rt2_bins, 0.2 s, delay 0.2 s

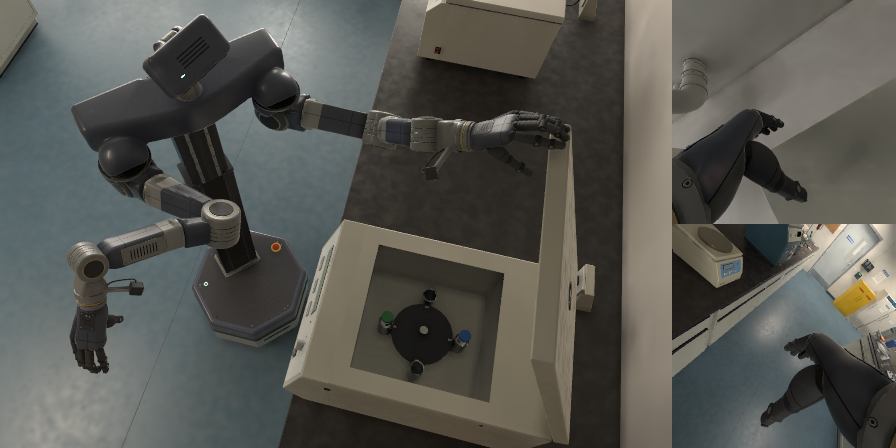R 451 -425 1379, 0 0 -100, 77 -64 0, 96, tips 15 -12 123, 21 106 124, 4 106 125, -13 107 122, -28 104 102. L 700 474 1781, 80 57 -18, -15 -10 -98, 96, tips 15 12 123, 21 -104 125, 4 -107 125, -13 -107 122, -28 -103 103. Camera 993 -171 2638, -38 25 -89, 52 86 2

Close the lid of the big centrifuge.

0 128 128 128 128 128 128 0 128 128 128 128 128 128 128 128 128 128 128 128 128 128 128 135 134 120 124 134 128 0 128 128 128 128 128 128 128 128 128 128 128 128 128 128 128
